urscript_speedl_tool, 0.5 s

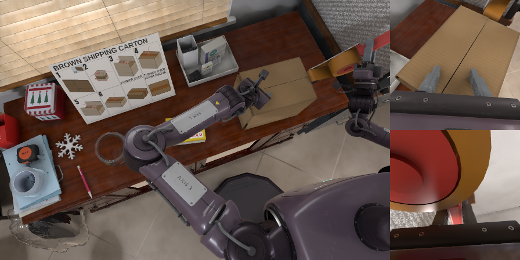R 600 722 509, 6 -42 90, -78 -58 -22, 22. L 255 856 403, 53 69 50, 69 0 -73, 56. Base. Camera 1065, 0 96 27, 100 0 0

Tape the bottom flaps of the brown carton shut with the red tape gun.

speedl(in_tool([0.004, 0.094, -0.002, -0.19, 0.00, -0.33]), a=5) # right
rq_move(255) # right
speedl(in_tool([0.000, 0.000, -0.001, 0.00, 0.00, 0.00]), a=5) # left
rq_move(125) # left
set_base([0.000, 0.000, 0.000])
